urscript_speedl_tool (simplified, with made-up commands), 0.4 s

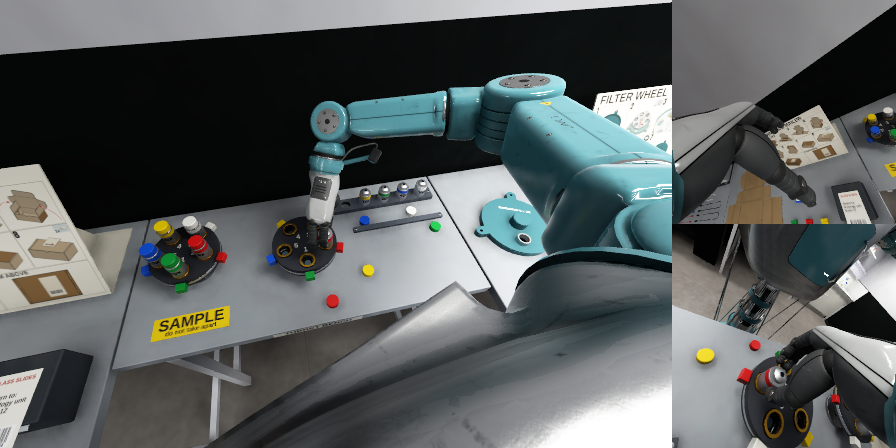R -24 468 320, -1 100 0, -30 0 -95, 39, tips 15 20 124, 24 74 126, 6 74 126. L -510 61 90, 0 100 0, 52 0 -85, 96, tips 15 12 123, 21 -106 124, 4 -106 125. Base. Head -31 54. Camera 590, 0 81 59, 100 0 0

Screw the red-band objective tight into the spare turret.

right: speedl(in_tool([0.000, 0.001, 0.000, -0.01, 0.00, -1.98]), a=5)
right: rq_move(163)
right: set_thumb([0.002, 0.008, 0.000])
right: set_index([0.000, -0.009, -0.002])
right: set_middle([0.000, -0.009, -0.003])
left: speedl(in_tool([0.000, 0.000, 0.000, 0.00, 0.00, 0.00]), a=5)
left: rq_move(0)
left: set_thumb([0.000, 0.000, 0.000])
left: set_index([0.000, 0.000, 0.000])
left: set_middle([0.000, 0.000, 0.000])
set_base([0.000, 0.000, 0.000])
set_head([0.00, 0.00])
